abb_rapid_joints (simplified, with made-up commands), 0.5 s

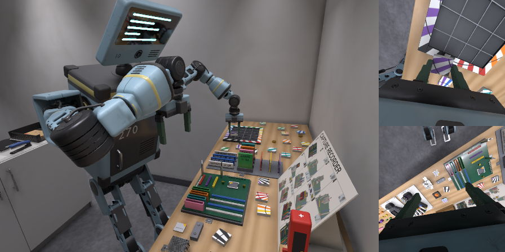R joints 111 19 -67 112 -78 111 -84, 362 -45 347, 0 0 -100, 0 100 0, 110. L joints 58 110 -82 94 108 -49 -84, 201 683 76, 1 -1 -100, 89 46 0, 46. Torso joints 469. Base. Camera 809 -515 602, -60 73 -34, 78 62 -6
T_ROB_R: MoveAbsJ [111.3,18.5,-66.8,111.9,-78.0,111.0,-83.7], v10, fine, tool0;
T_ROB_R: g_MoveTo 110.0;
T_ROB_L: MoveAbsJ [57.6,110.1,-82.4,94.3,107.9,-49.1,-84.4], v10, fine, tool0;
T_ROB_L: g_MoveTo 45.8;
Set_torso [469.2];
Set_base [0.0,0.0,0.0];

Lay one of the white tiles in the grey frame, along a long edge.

T_ROB_L: MoveAbsJ [62.3,105.0,-95.7,75.0,122.1,-46.7,-116.8], v200, fine, tool0;
T_ROB_L: g_MoveTo 36.8;
